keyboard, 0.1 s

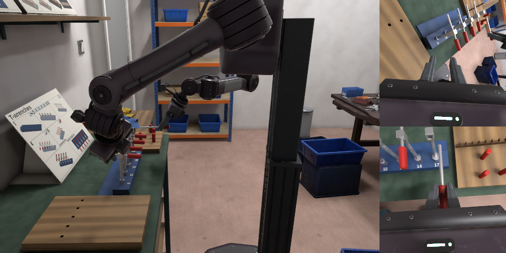R -121 423 1170, -58 82 -1, -2 0 100, 14. L -207 350 763, -10 69 71, 51 -58 64, 27. Base. Camera 568, 0 34 94, 100 1 0

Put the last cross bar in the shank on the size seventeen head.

R> a4 f1 s6 x14
